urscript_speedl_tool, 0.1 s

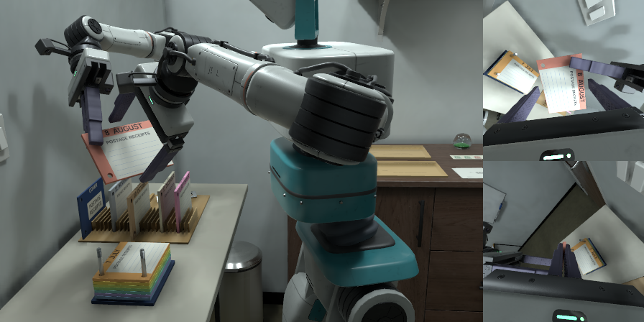R -276 222 887, 19 70 -69, -52 67 53, 5. L -212 237 900, -52 67 53, -47 -74 48, 122. Base. Camera 505, -1 29 96, 100 3 0

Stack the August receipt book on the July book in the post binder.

speedl(in_tool([0.000, 0.000, 0.000, 0.03, -0.02, 0.05]), a=5) # right
rq_move(254) # right
speedl(in_tool([0.002, 0.001, 0.009, 0.00, 0.00, 0.00]), a=5) # left
rq_move(12) # left
set_base([0.000, 0.000, 0.00])
